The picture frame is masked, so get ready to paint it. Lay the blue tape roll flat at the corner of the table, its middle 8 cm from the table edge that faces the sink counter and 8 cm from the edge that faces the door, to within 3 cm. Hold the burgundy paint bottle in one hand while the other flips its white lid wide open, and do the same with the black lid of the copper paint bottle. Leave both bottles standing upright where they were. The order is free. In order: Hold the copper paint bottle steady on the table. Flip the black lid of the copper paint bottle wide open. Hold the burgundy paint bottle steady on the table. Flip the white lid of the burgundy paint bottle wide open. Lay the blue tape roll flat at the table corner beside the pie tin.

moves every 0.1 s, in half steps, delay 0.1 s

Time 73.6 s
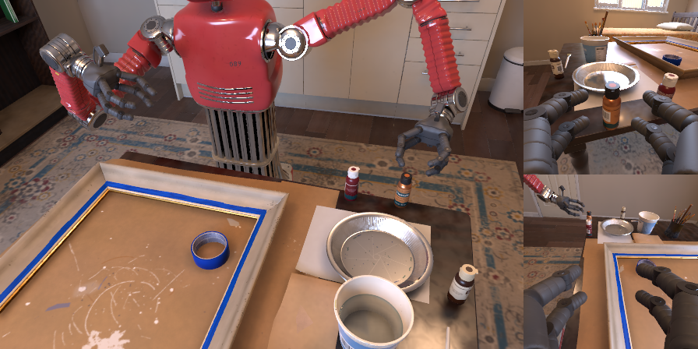C540 R413609458582545464465489407063t518460647i518538647m482538647r482462647e341650521 L583651442445524420418500557061t518544647i518467646m482467646r482533646e591573533

Rt500502500i500499500m500499500r500501500 Lt500498500i500495500m500495500r500505500
Rt500505500i500496499m500496499r500504499
Rt500501500i500507501m500507501r500493501 L496514497495500503500t500498500i500504500m500504500r500496500
Rt500501500 L490536489487500509500t500495500
R500502500 L487554482480500514500t500495500
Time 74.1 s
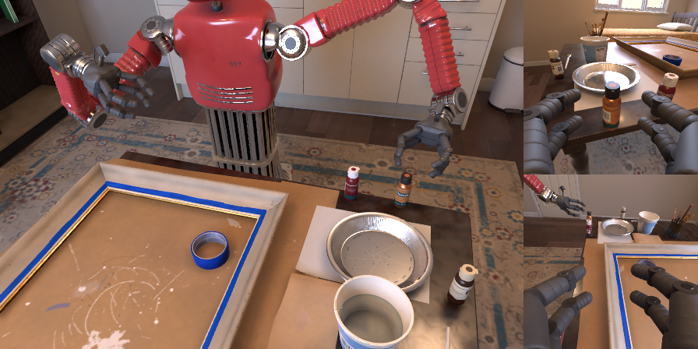C540 R413609458582545464465489407053t518464646i518533646m482533646r482467646e341650521 L582653441445521419418500557067t518542647i518459647m482459647r482541647e593579532

L483558479478500513500t500495500i500505500m500505500r500495500
L479548477481500512500t500495500i500505500m500505500r500495500
L479538472487500509500t500495500i500505500m500505500r500495500
L481526471493498504500t500495500i500505500m500505500r500495500
L482512473496498502500t500495500i500505500m500505500r500495500
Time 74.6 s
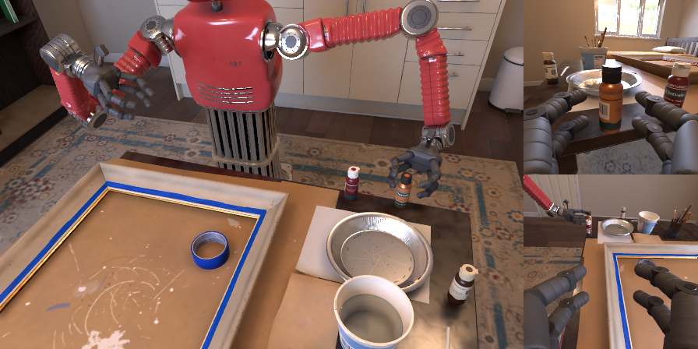C540 R413609458582545464465489407056t518464647i518536647m482536647r482464647e341650521 L577665434443502418418500557052t518534647i518466647m482466647r482534647e597597526

L486504480t500495500i500505500m500505500r500495500
Lt500495500i500505500m500505500r500495500
Lt500495500i500505500m500505500r500495500
L499502503t500495500i500505500m500505500r500495500
Lt500495500i500505500m500505500r500495500
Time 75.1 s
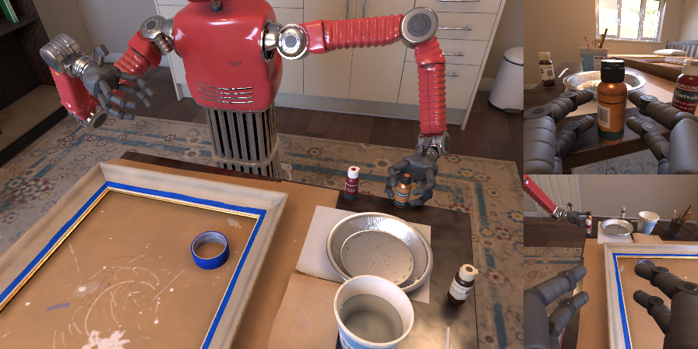C540 R413609458582545464465489407056t518464647i518536647m482536647r482464647e341650521 L575666431444501417417500556037t518526647i518473647m482473647r482527647e597599525

R501502502 Lt500495500i500505500m500505500r500495500
Lt500495500i500505500m500505500r500495500
Lt500499499i500502499m500502499r500498499
Lt500490497i500516495m500515495r500485495
Lt500481492i500528488m500528488r500472488
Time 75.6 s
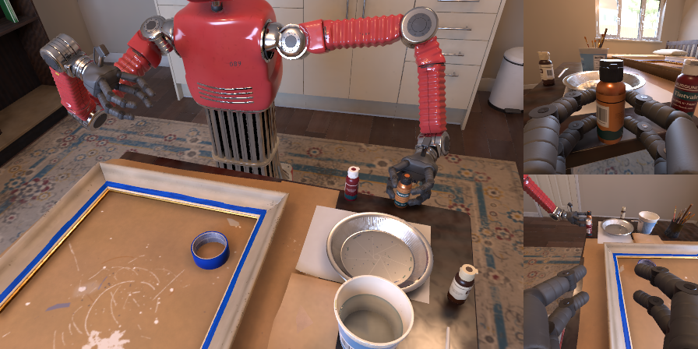C540 R413609458582545464465489407056t518464647i518536647m482536647r482464647e341650521 L575666431444501417417500556030t518523647i518477647m482477647r482523647e597599525

Lt500474488i500536482m500536482r500465482
L501482502t500475489
L501450502r500466483
R505500497 L501418502
R516500487501502502500 L498400501
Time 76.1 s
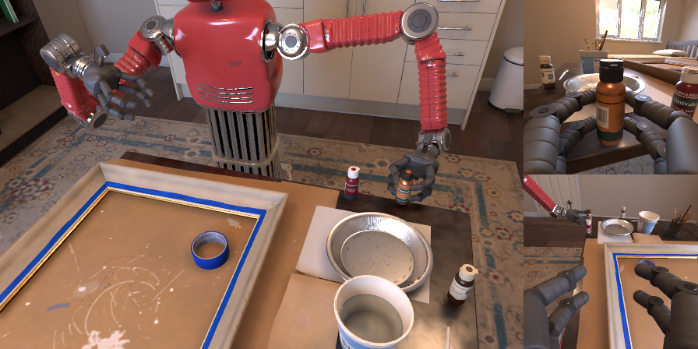C540 R413609458582545464465489407056t518464647i518536647m482536647r482464647e341650521 L575659431444501417417500556027t518521646i518478646m482478646r482521646e597591528

R530500476502504504500 L486398498500502500500
R538498468502506504500 L463406494
R542498463502506504500 L436432488500504500500
R546500461502506504500 L409464483500506500500
R548500458500506504500 L393488482500506500500e504510504
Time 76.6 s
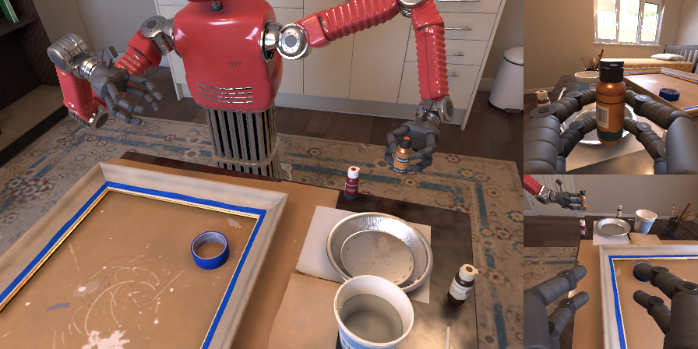C540 R422609450579548462462490408056t518465647i518536647m482536647r482464647e348645513 L564636429442501419419500558027t518521646i518478646m482478646r482521646e593578535

R548500458500508504500 L390498481498504501500
R547500461502508504500 L393500482498504501500
R546502459502508504500 L390502481500506500500
R548504458500508504500 L389502480500506500500
R547504461500508504500 L392502480500506500500
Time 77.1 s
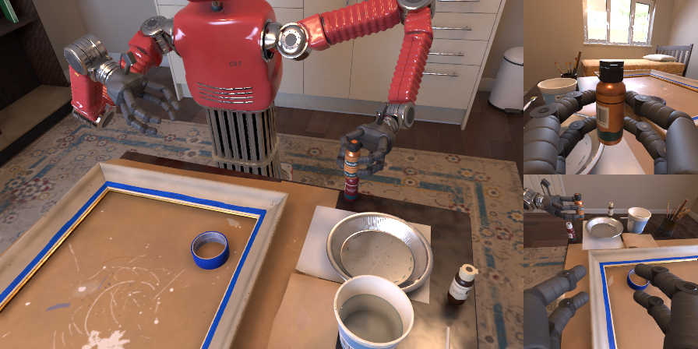C540 R435609437574552458457490411056t518465647i518536647m482536647r482464647e358639505 L533635423438501421421500562027t518521646i518478646m482478646r482521646e596589530

R547504461502508504500 L392506480500506500500
R546506459502510504500 L390508481500504500500
R547510461500510504500 L392512480500504500500
R546510461500510504500 L395516483500506500500
R544512462500510504500 L400520483
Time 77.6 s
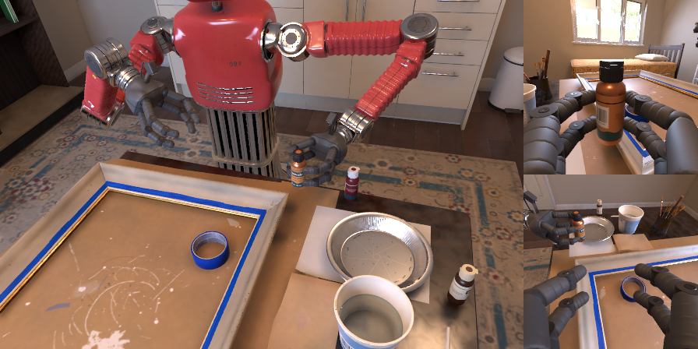C540 R448611426569555453450489414056t518465647i518536647m482536647r482464647e369634498 L503637418435501424424500565027t518521646i518478646m482478646r482521646e595611515

R545516464501510506500 L399522481500504500500e466590432
R544520462501512506500 L394524481500506500500e453580425
R542520463500512504500 L396524480500506500500e446564424
R539522467500512504500 L404526483500504500500e446544429
R536522473500510504500 L426522486e454518440
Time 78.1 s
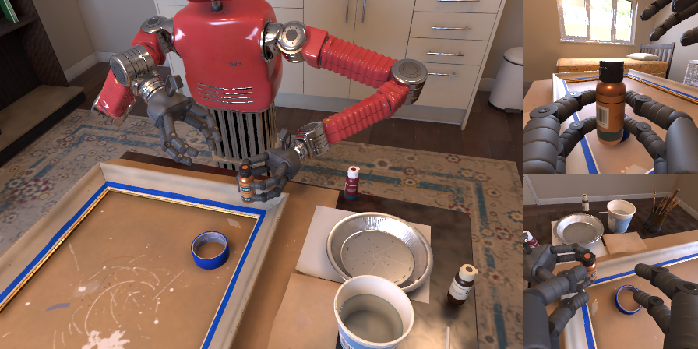C540 R459616414561559447442487419056t518465647i518536647m482536647r482464647e380630494 L474642413430501428428500570027t518521646i518478646m482478646r482521646e583631496

R529520478499508503500 L449514492499502498500e467502456
R521516485499508503500 L477506498e486496480
R515512490499506503500 L496504500
R507504496
hold
